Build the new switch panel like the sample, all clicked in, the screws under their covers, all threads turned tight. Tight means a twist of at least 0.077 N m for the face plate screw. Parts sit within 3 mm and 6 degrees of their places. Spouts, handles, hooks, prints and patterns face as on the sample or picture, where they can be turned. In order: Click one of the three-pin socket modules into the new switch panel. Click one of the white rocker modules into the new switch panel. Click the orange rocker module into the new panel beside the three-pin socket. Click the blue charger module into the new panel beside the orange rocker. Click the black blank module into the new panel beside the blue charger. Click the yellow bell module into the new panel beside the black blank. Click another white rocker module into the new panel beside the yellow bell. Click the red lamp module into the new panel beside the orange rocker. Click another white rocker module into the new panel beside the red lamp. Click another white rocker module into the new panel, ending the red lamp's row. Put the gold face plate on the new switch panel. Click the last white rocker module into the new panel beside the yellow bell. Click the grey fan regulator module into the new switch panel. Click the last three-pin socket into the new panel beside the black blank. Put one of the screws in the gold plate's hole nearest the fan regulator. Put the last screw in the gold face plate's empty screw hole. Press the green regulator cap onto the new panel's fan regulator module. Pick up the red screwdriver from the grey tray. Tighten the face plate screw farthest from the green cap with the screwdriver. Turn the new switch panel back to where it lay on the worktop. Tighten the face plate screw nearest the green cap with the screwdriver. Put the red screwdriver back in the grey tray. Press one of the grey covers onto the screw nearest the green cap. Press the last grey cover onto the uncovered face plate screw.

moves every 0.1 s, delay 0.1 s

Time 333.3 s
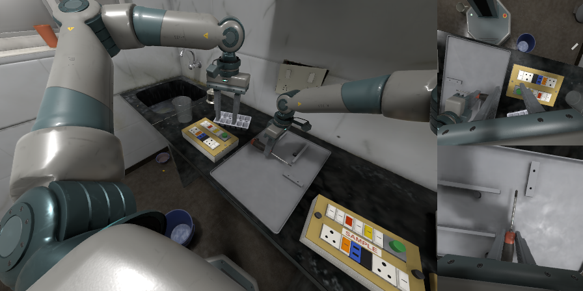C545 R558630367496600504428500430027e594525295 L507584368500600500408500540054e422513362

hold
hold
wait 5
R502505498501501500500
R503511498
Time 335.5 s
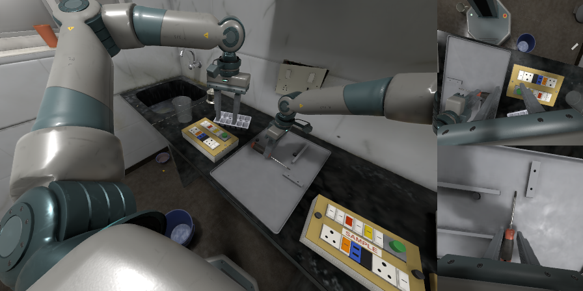C545 R559629367495600504427500431037e596526295 L507584368500600500408500540054e422513362

R504430493
R509432485e507460479
R518443471500500500500
R526457457
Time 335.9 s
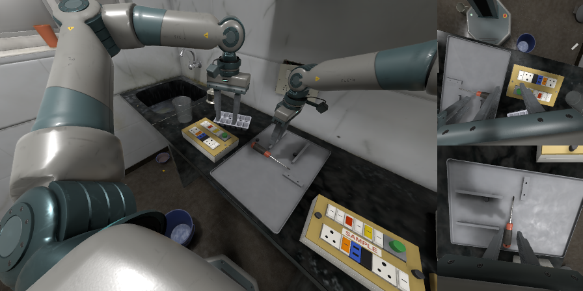C545 R561606365495600505427500431037e598513289 L507584368500600500408500540054e423513362

R534473446 L501499498
R538484440 L503499499500498500500
R539491438 L511497505500490500500
R539494437e540483449 L522496512500481500500
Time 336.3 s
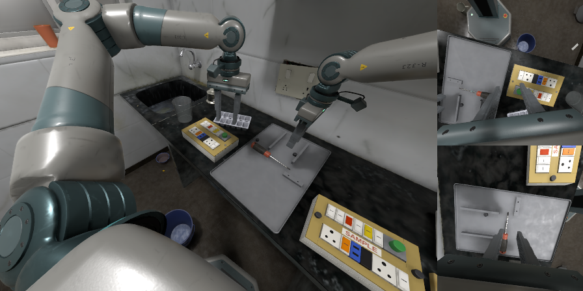C545 R572597348495600505428500431037e609501275 L508584368500600500408500539054e423513362

R539495437e537485448 L536496521500472500500
R539495436 L547497527500467500500
R540495436 L553498532501464500500
R539495436e543507440 L556498533501463500476e562493504
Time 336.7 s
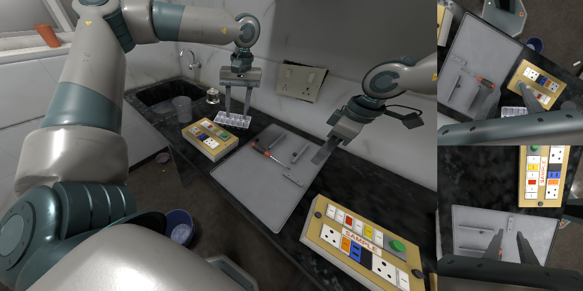C545 R583595330495600505427500431037e622494257 L517583374500600499401500513054e433511364

R539495437e543512438 L556499533501463500500e564495502
R538494437e543520435 L556500533501463499500e564498500
R539494437e540524433 L552510531501465499500
R539494437 L546524527501468499500
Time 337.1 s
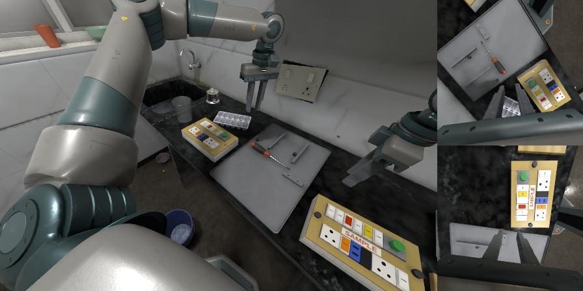C545 R597594307495600505428500431037e636496235 L537583387500600499406499466030e453509365

R539494438e531529429 L536539521501475500500
R538494439e527533429 L525552515501481500500
R533495444 L515560510501488499500
R528496453 L509563507501492499500
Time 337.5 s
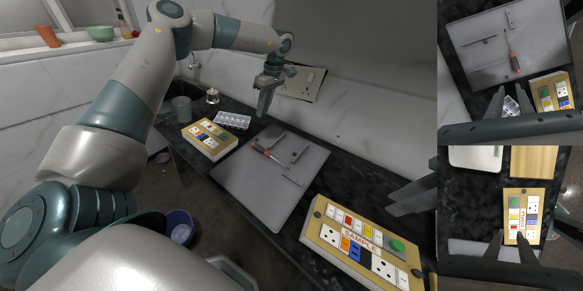C545 R608592289495600506428500431037e647506210 L549593394499600499418499443030e469514366

R517497470 L504564504501494499500
R508498485 L502563503
L500557502501497500500
L499547501
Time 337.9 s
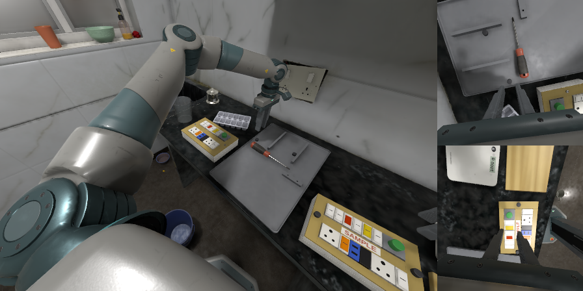C545 R616591277495600505428500431037e650513195 L551617396500600500423500436030e473525369

L499529499
hold
L499503499
hold
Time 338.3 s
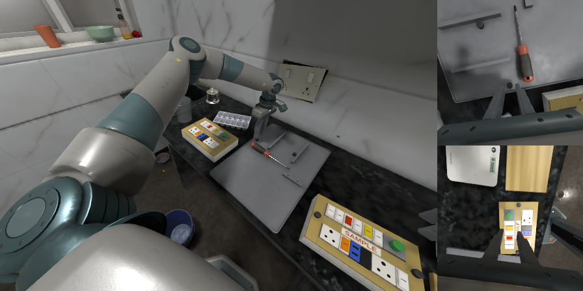C545 R616591277495600505428500431037e650513195 L551627396500600500424500435030e475532369

L499500500
R499499500
hold
hold
R498498500 L498499500
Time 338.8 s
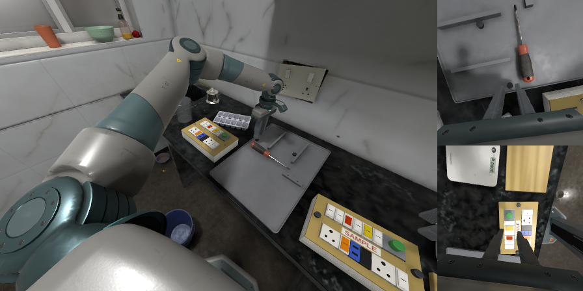C545 R616591277495600505428500431037e650513195 L552628396500600500424500435030e475532370

L497499500
hold
L498499500
hold
R499499500
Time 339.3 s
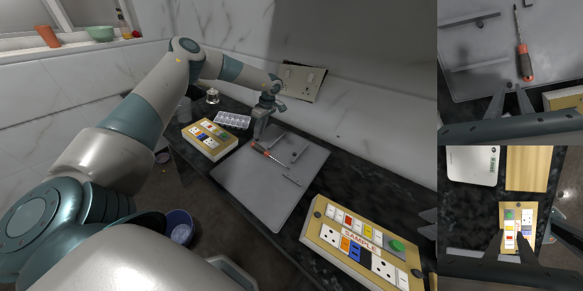C545 R616591277495600505428500431037e650512195 L551628396500600500424500435030e475532370

hold
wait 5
L499505500
L499511500
L499515500
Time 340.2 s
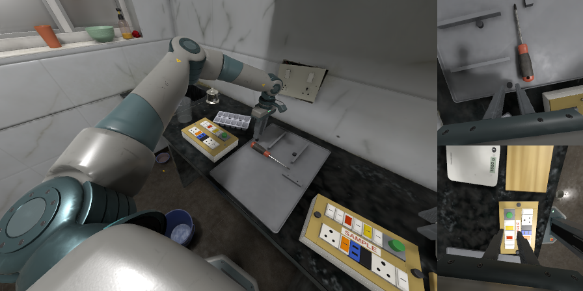C545 R616591277495600505428500431037e650512196 L551628396500600500424500435030e475532370

L499514500500500499500
L499513500
L499512500
hold
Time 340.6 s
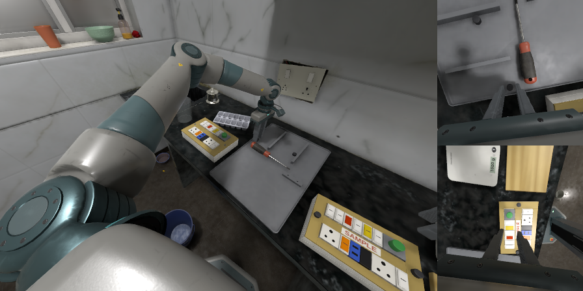C545 R616591277495600505428500431037e650512196 L551634396500600500424500435030e475535370

hold
L499500499
L499499499500500500470
hold
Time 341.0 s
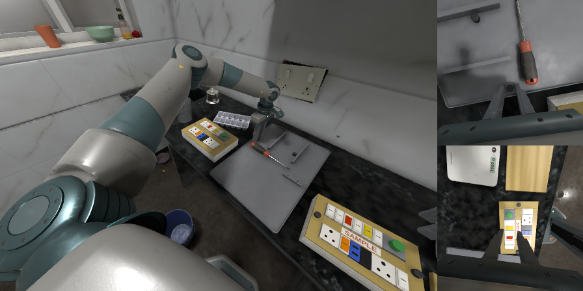C545 R616591277495600505428500431037e650512196 L551635396500600500424500435030e475537370

hold
hold
L499497499
L499482499
L497465499
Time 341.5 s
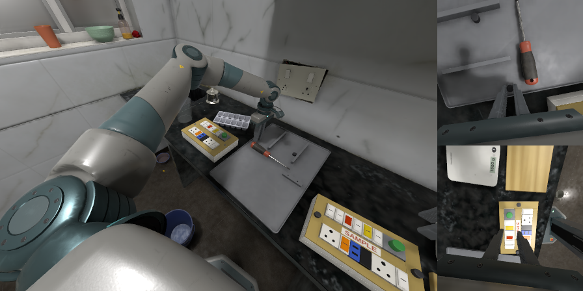C545 R616591277495600505428500431037e650512196 L551635396500600500424500435017e475537370

L491450496
L481447490500499500500e478465496
L464458481500498500500
L448475474
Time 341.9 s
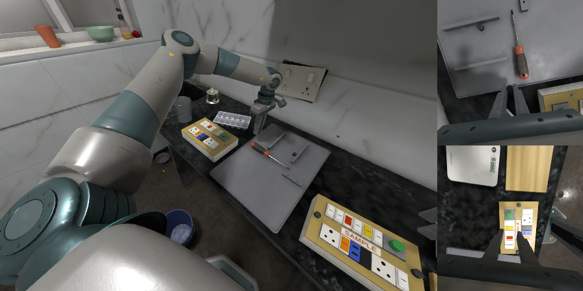C545 R616591277495600505428500431037e650512196 L548620395501600501425501434017e471528370

L437490469499497501500
R498499500 L434497467
L433500465498497501500e435499498
L435502465e435509498
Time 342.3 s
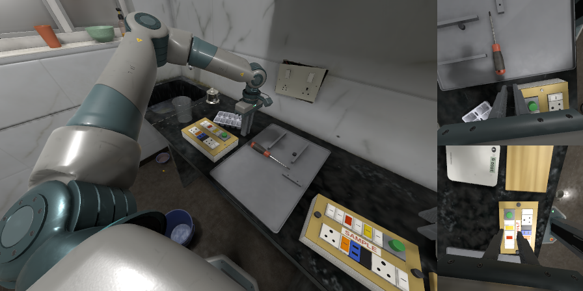C545 R616591277495600505428500431037e651512196 L532615386501600501426501433017e452520369

L442506470499498500500
L454510476500498500500
L470510485
hold
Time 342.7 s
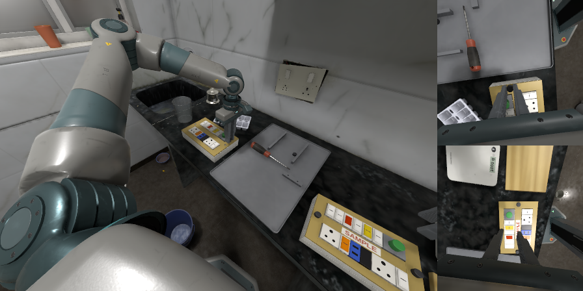C545 R616591277495600505428500431037e651512196 L511618376501600500428501431017e431522368

hold
hold
hold
L499499499
hold
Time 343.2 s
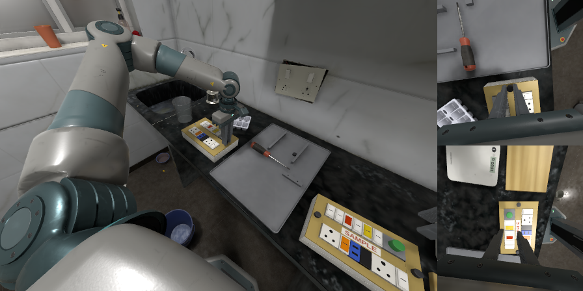C545 R616591277495600505428500431037e651512196 L509619375500600500428500430017e428523368

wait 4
L498502501
L496505503
L495508503
L496509502
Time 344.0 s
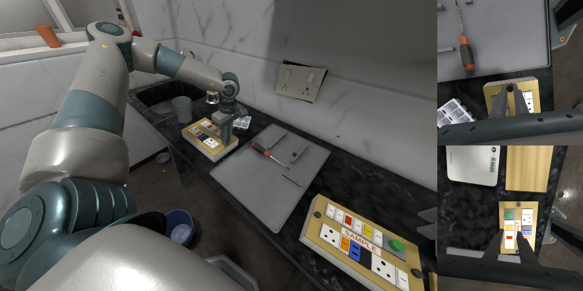C545 R616591277495600505428500431037e651512196 L508620375500600500428500430017e428524368

L498509501
L499509500
hold
hold
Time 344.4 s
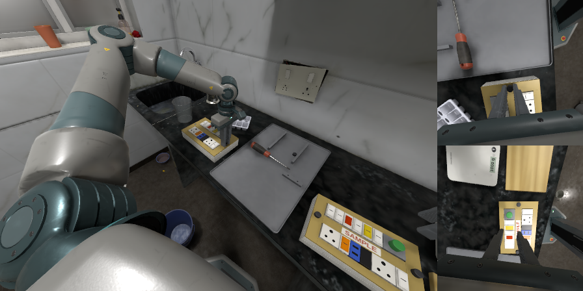C545 R616591277495600505428500431037e651512196 L507623376500600500428500430017e428526368

hold
hold
L499501499499500500511
hold
hold
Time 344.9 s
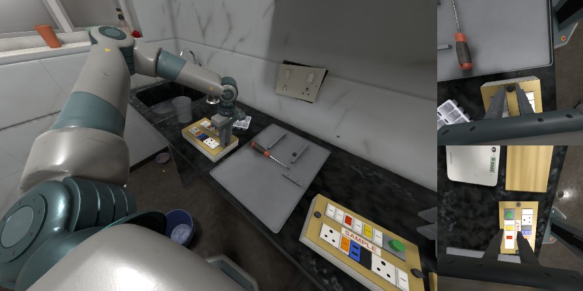C545 R616591277495600505428500431037e651512196 L507624376500600500428500430028e428526368

hold
L500497499
L500491499
L500486499
L499486499
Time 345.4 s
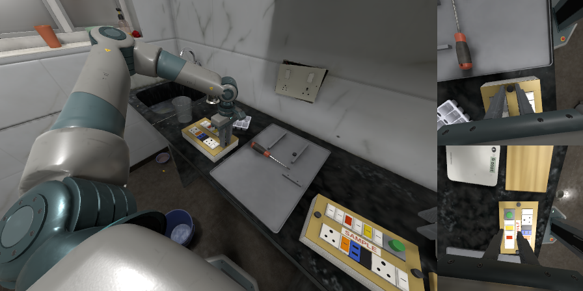C545 R616591277495600505428500431037e651512196 L507623376500600499428500430028e428526368

L499491499501500500500
hold
hold
hold
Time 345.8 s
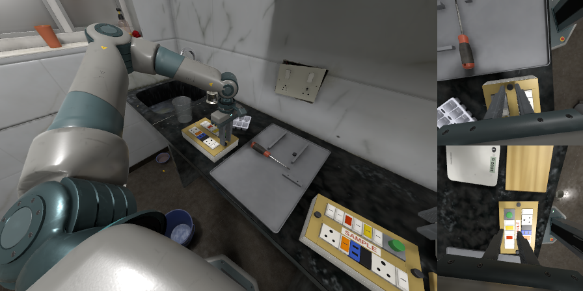C545 R616591277495600505428500431037e651512196 L507620376500600500428500430028e427525368

L499499499500500500472
hold
hold
hold
